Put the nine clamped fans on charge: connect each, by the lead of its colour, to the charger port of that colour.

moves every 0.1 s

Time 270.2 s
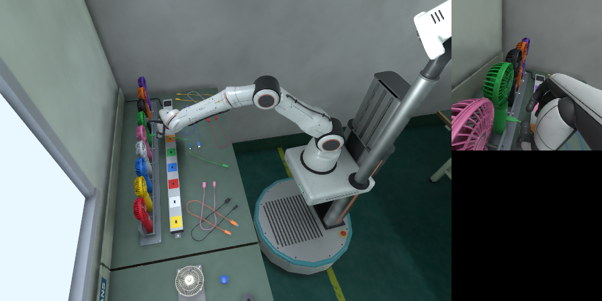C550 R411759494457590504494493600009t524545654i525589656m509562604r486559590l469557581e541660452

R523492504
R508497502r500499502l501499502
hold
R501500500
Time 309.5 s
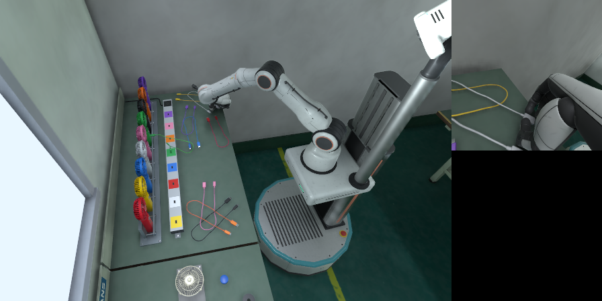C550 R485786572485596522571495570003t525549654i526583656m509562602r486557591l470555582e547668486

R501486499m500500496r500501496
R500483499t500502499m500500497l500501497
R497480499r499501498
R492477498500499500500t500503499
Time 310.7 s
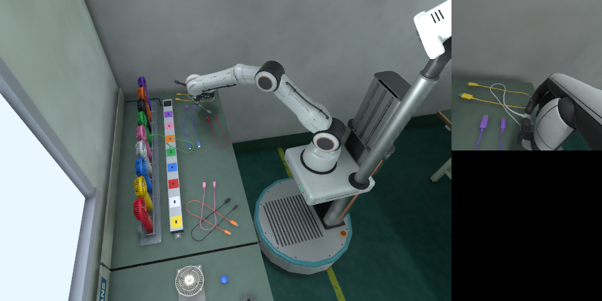C550 R459766565483598514537493593002t525549654i526582657m509562597r486558587l470557578e546665480

R467496492499483499500
R466498491499483499500
R466501492500483500500
R465503492500482500500
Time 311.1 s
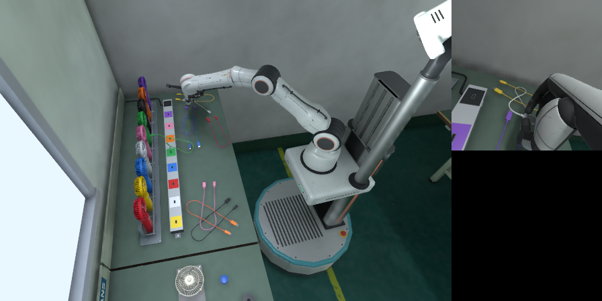C550 R445766562484598509515494599002t525549654i526582657m509562597r486558587l470557578e542670480

R466506492499483500500
R467509492499484500500
R472514493500488500500
R478517495500493501500
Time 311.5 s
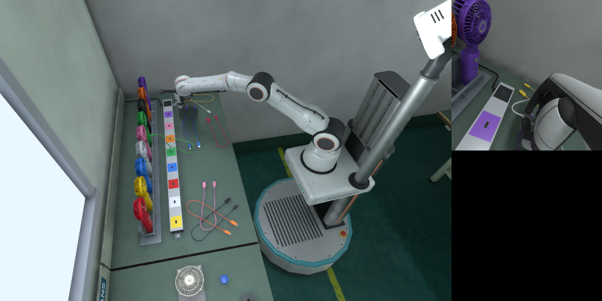C550 R429770558485599504489495599002t525549654i526582657m509562597r486558587l470557578e537679481

R486517496
R494514498
R498508499
hold
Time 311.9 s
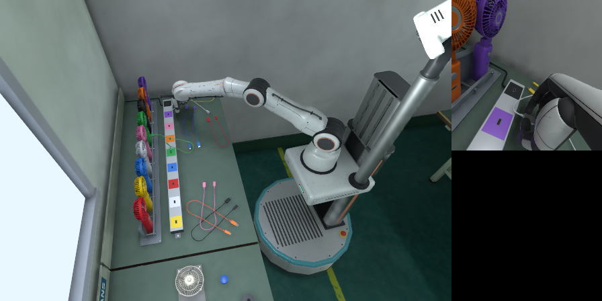C550 R425777557484599503487495599002t525549654i526582657m509562597r486558587l470557578e535686481

hold
hold
hold
hold
R496501498
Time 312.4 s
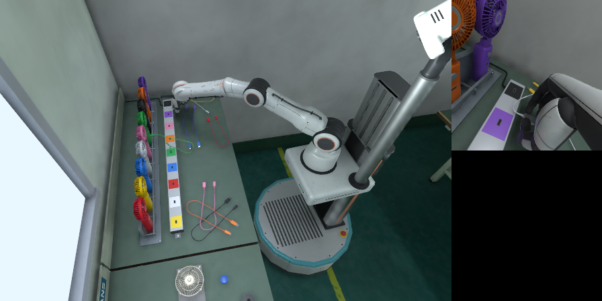C550 R425777557484599503487495599002t525549654i526582657m509562597r486558587l470557578e535685481

R491503497501500500500
R494505497
R499504499
R501503500
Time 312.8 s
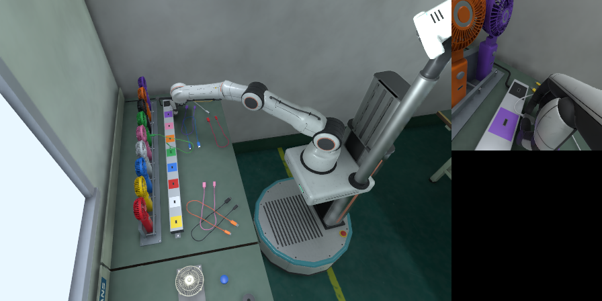C550 R422779556484599504487494599002t525549654i526582657m509562597r486558587l470557578e533690481

R501503500
R500502499
R499500499i500498500
R500500499
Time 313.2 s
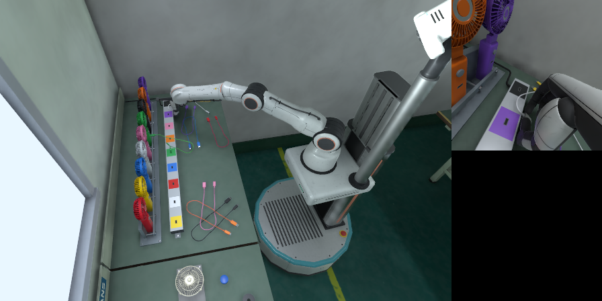C550 R422780556484599504487494599001t524550654i526582656m509562597r486558587l470557578e533691481

R501502499
R501504499
R501504499i500498499
hold
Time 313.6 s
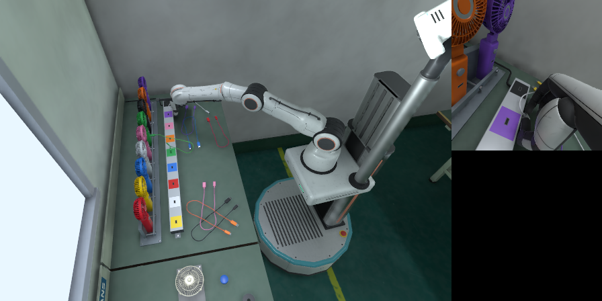C550 R422781556484599504487494599001t524550654i526582657m509562597r486558587l470557578e533692481

Rt501502500
hold
hold
R502503499t500501500i500499500
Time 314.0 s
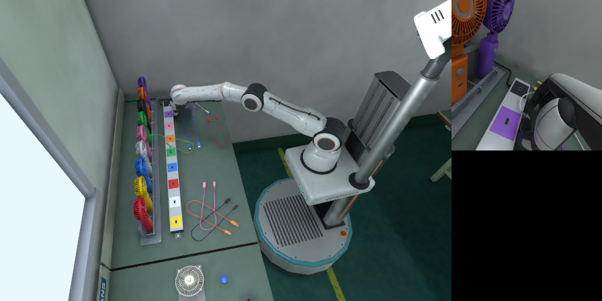C550 R422781556483599504487494599001t524550654i526582657m509562597r486558587l470557578e533692481

R502505499t500500499i500499500
R502507500t500499500i500501500
R502509500t500498500i500502500
Rt500498501
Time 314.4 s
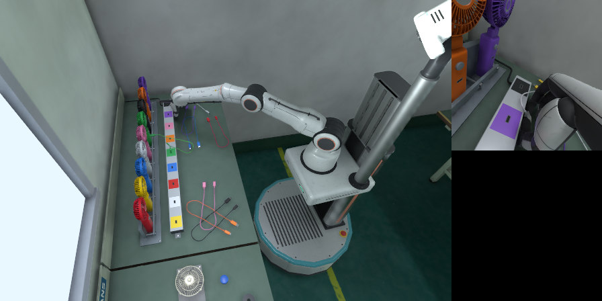C550 R422785556484599504487494599004t524548653i525584657m509562597r486558587l470557578e532693482

hold
Rt500499500
Rt500503501i500497500m500500508r500499507l500499507
R501499499t500506501i500495500
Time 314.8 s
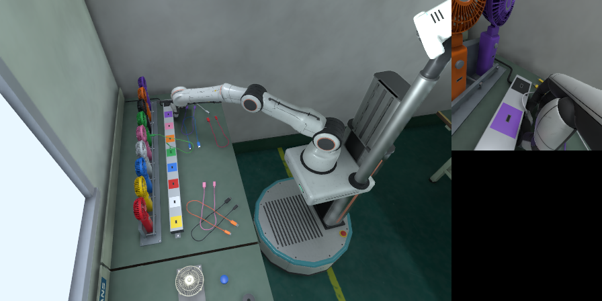C550 R422784556484599504487494599003t524548654i525584657m509561601r486557590l469556582e532693482

Ri500495500
Rt501504498i501495497m500500501r500501500l501500500
Rt502509494i502490493m500500496r500500496l501501496
Rt502514492i503485491
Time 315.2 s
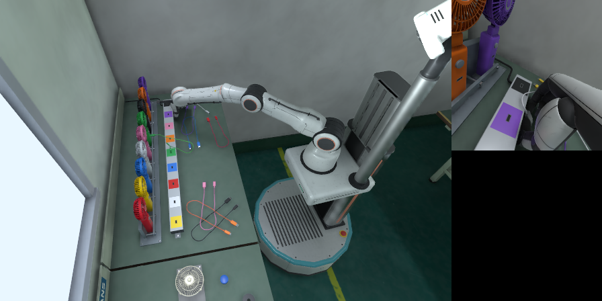C550 R422785556484599504487494599000t524550654i526582656m509562602r486557591l470556582e532693481

Rt502514493i502487493m500500495r500500496l501501496
Rt502514494m500500495r500500496l501501497
Rr500501496l501501497
Rm500500496r500501496l500501497
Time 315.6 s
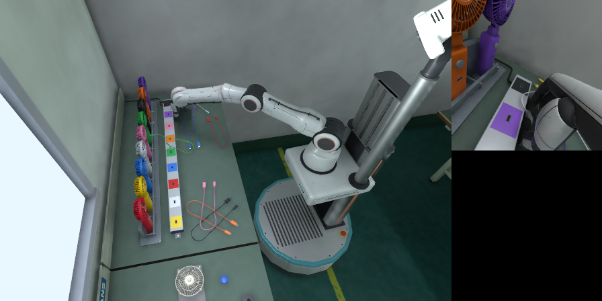C550 R422785556484599504487494599000t524551654i526582656m509562597r486557587l470557579e532693481

Rm500500496r500501496l500501497
hold
Rm500500496r500501496l500501497
R502498500
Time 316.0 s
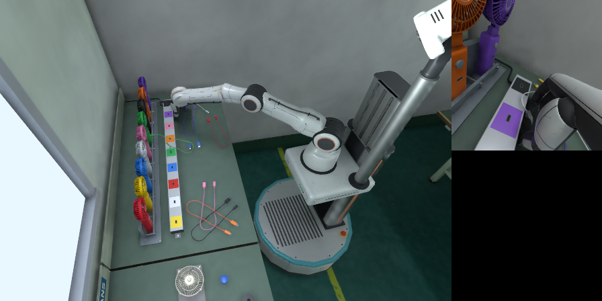C550 R422785556484599504487494599000t524551654i526582656m509562592r486559582l469559574e532693481

R504495500m500501497r499501497l500501497
R506491500m500502498r499502498
R507485501
R508480503
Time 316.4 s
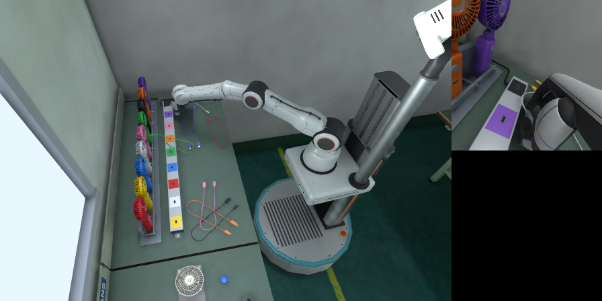C550 R424780557484599504487494599001t524551654i526582656m509564589r485560579l469560572e534689481

R510474510500501501500
R512470517501503502500
R514465523502504503500
R515459526502504503500
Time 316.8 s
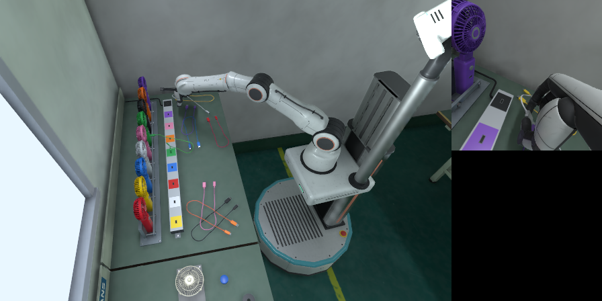C550 R429767565480598507492491599001t524551654i526582656m509564589r485560579l469560572e538680483

R515454526502503504500
R513452523502503504500
R512452520503504504500
R511451518503503505500
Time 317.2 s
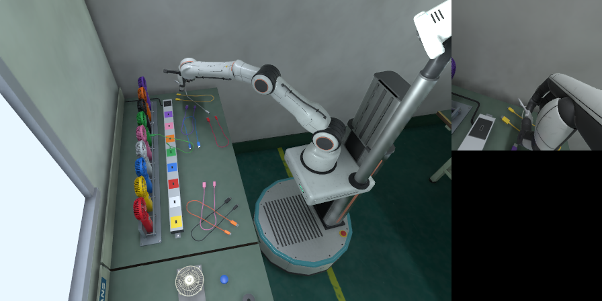C550 R433746576474596511497488599001t524551654i526582656m509564589r485560579l469560572e544672485

R510450515503502505500
R508448513504502505500
R507448510504502505500
R506447508504502506500
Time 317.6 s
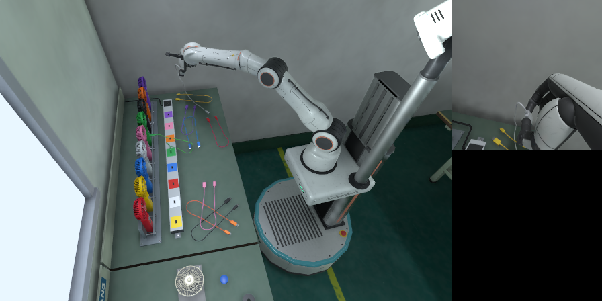C550 R436724582467593517501483598001t524551654i526582656m509564589r485560579l469560572e549663485

R505446506504501506500
R504447504504500506500
R503446502504500506500
R503447501504501506500
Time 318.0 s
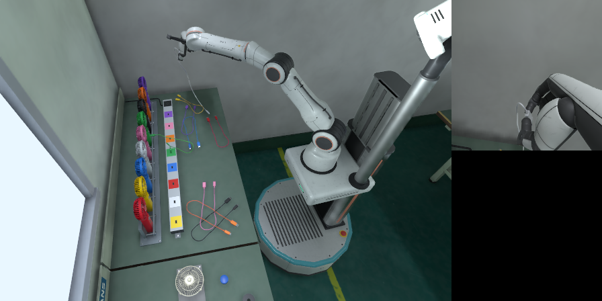C550 R437700584458588522504477597001t524551654i526582656m509564589r485560579l469560572e554657483

R503447500505501507500
R503447498505500507500
R504447495504499506500
R504447491504499506500t503514493i502488494r500501500
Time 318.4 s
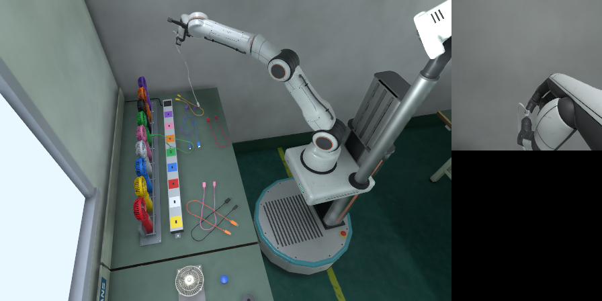C550 R437677584450582528506471596001t524551654i526582656m509564589r485560579l469560572e558651480

R505450485504499506500
R506451478503498505500
R509458470502497503500
R511465463501497502500
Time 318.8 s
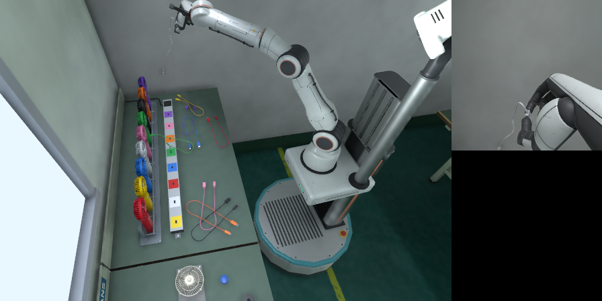C550 R439659575444578529506468595001t524551653i526582656m509564589r486561579l469560572e565643474

R512474455500496500500
R513482451499495499500
R513489450498494499500
R513493450498495499500
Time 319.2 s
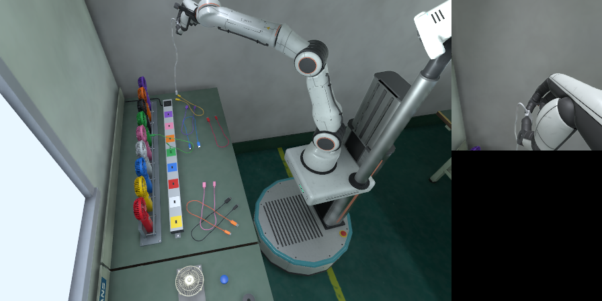C550 R445650552442577525498468595001t524551653i526582656m509564589r486561579l469560572e577633463

R513497448497496499500
R514501447496497500500
R514503448495498502500
R513505448495498503500
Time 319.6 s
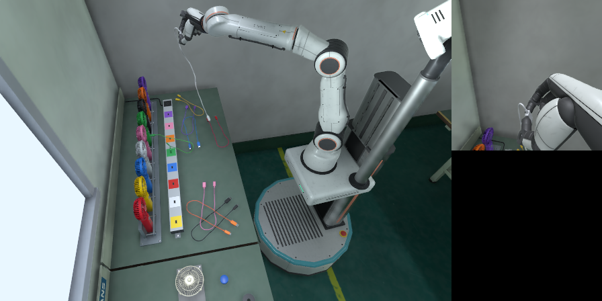C550 R451650529439576519496472596001t524551653i526582656m509564589r486561579l469560572e591628453

R513507448495499504500
R513508449495499504500
R513509449495499504500
R513511449494498504500
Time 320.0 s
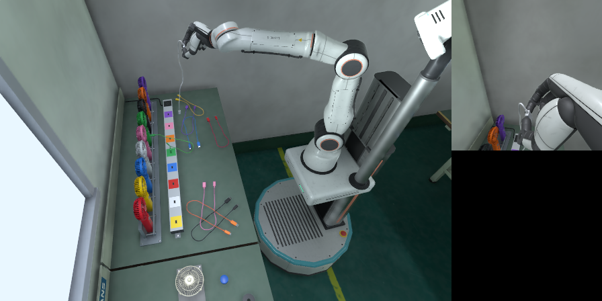C550 R456653506432572514497478598001t524551653i526582656m509564589r486561579l469560572e604625447

R512513449494498505500
R512514451495498504500
R512517451495497504500
R512519452495496504500
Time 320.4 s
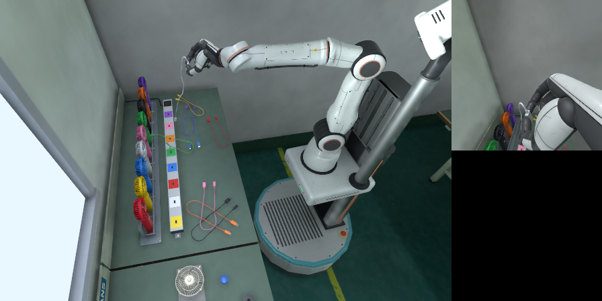C550 R462660484426567508496484599001t524551653i526582656m509564589r486561579l469560572e616625446

R512522453495496503500
R511526455495496502500
R508534461495497500500
R506541468496499499500
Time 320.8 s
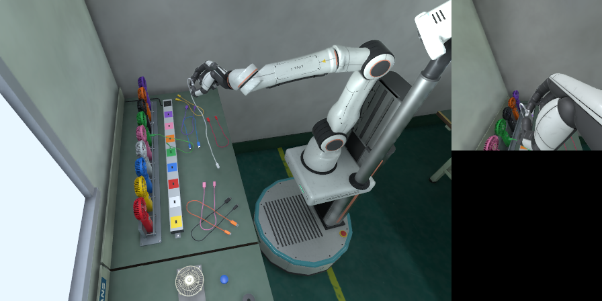C550 R466672465424565501493490599001t524551653i526582656m509564589r486561579l469560572e622626447

R503548477497500498500
R500551484497502497500
R496552487497503497500
R492551487498502497500
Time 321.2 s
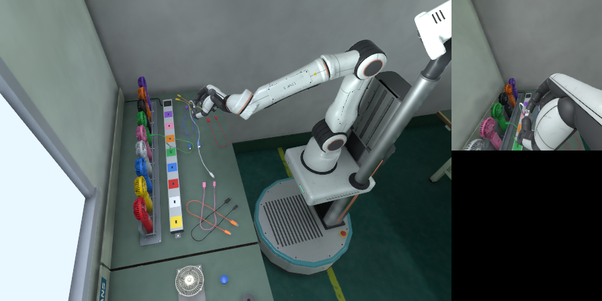C550 R466691459426567501496493600001t524551653i526582656m509564589r486561579l469560572e615625447

R489549482499501498500
R487546477499501499500
R486542472499500500500
R485539469499499501500
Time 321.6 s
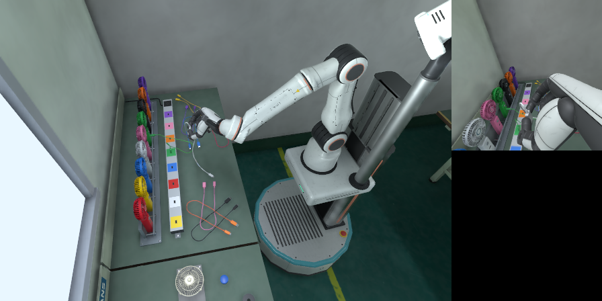C550 R461712449427568502497494600001t524551653i526582656m509564589r486561579l469560572e599626442

R485536466498499502500
R485536464498499503500
R485534464498498504500
R486533463498497504500
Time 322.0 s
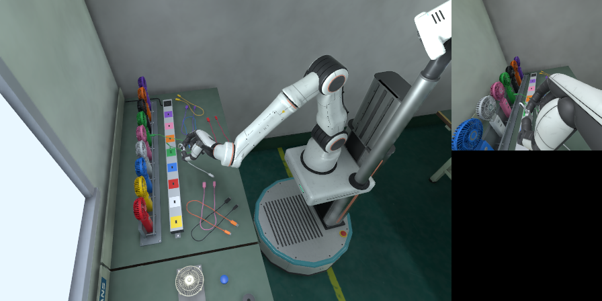C550 R453730431423564499496497600001t524551653i526582656m509564589r486561579l469560572e583630434

R486532462497497505500
R487532463497497505500
R487533463497497504500
R487533463497497503500
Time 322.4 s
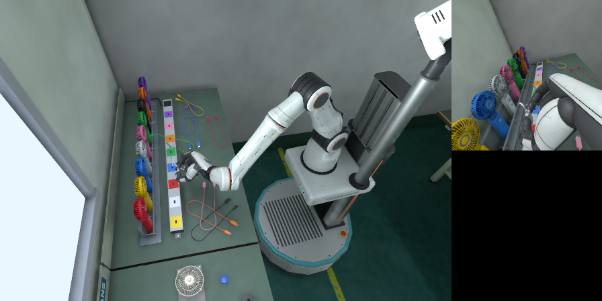C550 R446745414420559495493500600001t524551653i526582656m509564589r486561579l469560572e570638423

R487535465498496502500
R488536469500496501500
R490535477500497499500
R491532485500498498500
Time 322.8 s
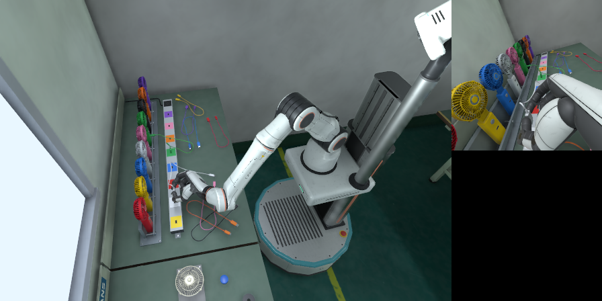C550 R441761401420559492490500599001t524551653i526582656m509564589r486561579l469560572e559650413

R493526492501499498500
R495519497501499498500
R497509500
R500502502t504514493i502488495
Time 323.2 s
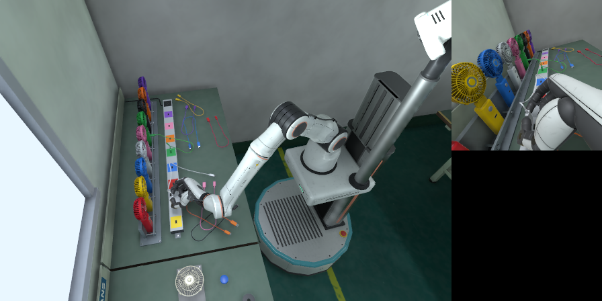C550 R439769399421561492489499599001t524551653i526582656m509564589r486561579l469560572e554657409

hold
hold
R500499501
hold
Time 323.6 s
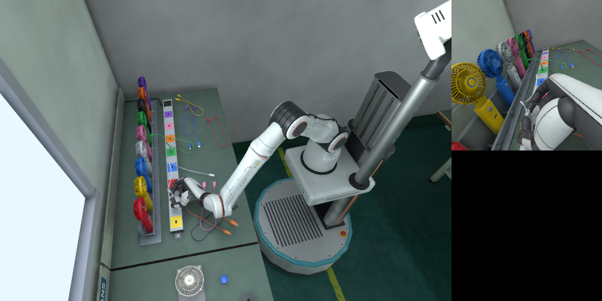C550 R439769399421561491488499599000t525551653i525582657m509564589r486561579l469560572e554656409

R501503501501501500500
R501510502502503500500
R500513501502503500500
R500510501501502500500
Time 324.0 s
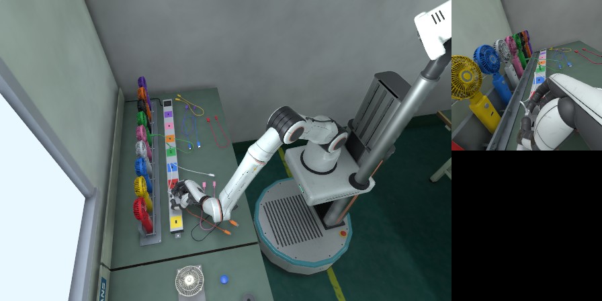C550 R439773400421561496492497600000t525551653i525582657m509564589r486561579l469560572e552660407

R501505501
R502503502
R502502501
R499501500
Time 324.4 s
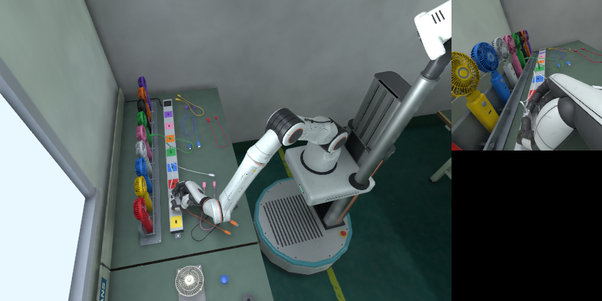C550 R439775400421561496492496600000t525551653i525582657m509564589r486561579l469560572e551661407

R499501500
R502501502
Rt502513494i503487493
R500501500
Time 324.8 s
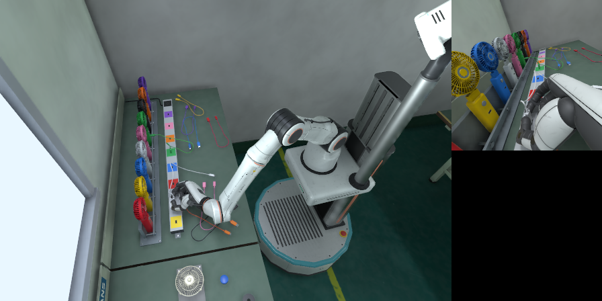C550 R439775400421561496492497600000t526551653i526582657m509564589r486561579l469560572e551662406

hold
R501502502
hold
R502502501
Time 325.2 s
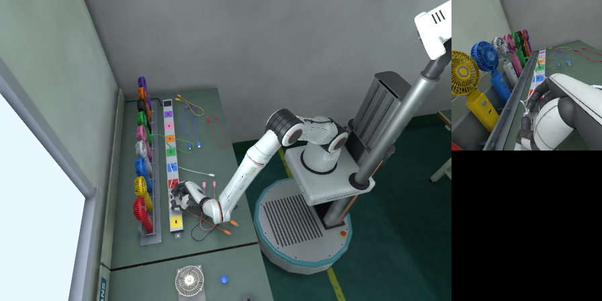C550 R439775400421561496492497600000t526551652i527582657m509564589r486561579l469560572e551662406

R502503500
hold
hold
R501501500t500512495i501486493
R501499500
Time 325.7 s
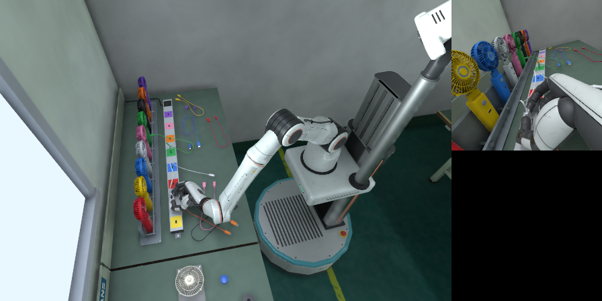C550 R439775400421561496492497600000t526551652i526582656m509564589r486561579l469560572e551662406

hold
hold
R502500502
R501500503
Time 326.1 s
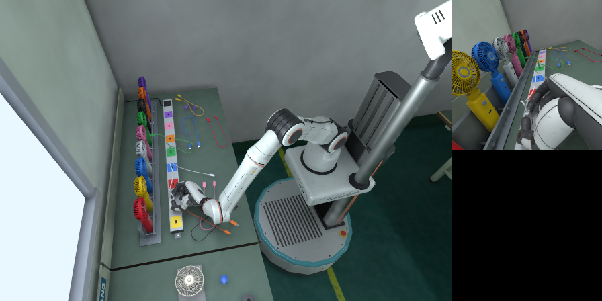C550 R439775400421561496492496600000t525551653i526582656m509564589r486561579l469560572e551662406

R500501503
R500501503
R501502502
R502502501
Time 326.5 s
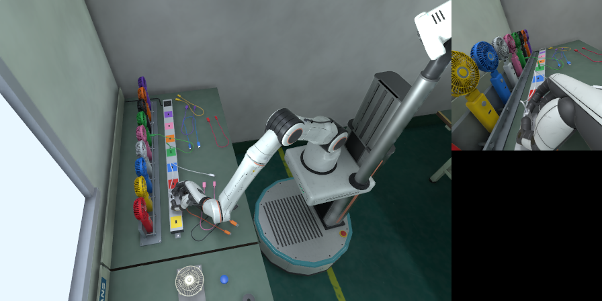C550 R439775400421561496492497600000t526551652i526582656m509564589r486561579l469560572e551662407

R502504500
R502505500
R501505500
R501503500
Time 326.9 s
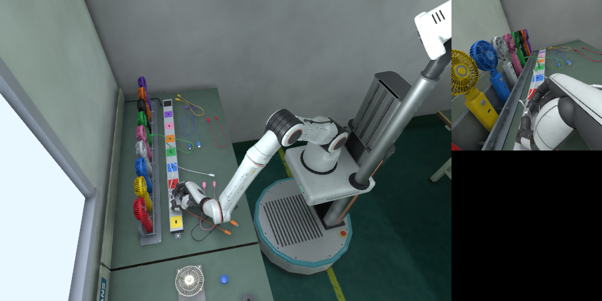C550 R439776400421561496492497600000t527552652i525582657m509564589r486561579l469560572e551662406

Rt498511497
hold
hold
hold
